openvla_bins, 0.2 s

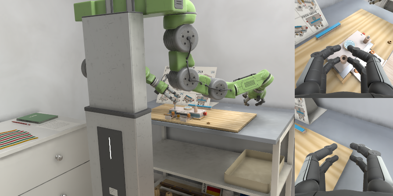R 602 20 1633, 10 46 88, 99 -2 -10, 31, tips 18 -24 147, 18 23 147, -18 23 146, -18 -23 147. L 174 -1 1739, 79 57 24, 16 20 -97, 15, tips 19 16 147, 18 -15 146, -18 -16 147, -18 16 147. Base. Camera 485, -5 -98 -21

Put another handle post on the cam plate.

128 128 128 128 128 128 62 128 128 128 128 128 128 128 128 128 128 128 128 128 128 128 128 128 128 30 128 128 128 128 128 128 128 128 128 128 128 128 128 128 128
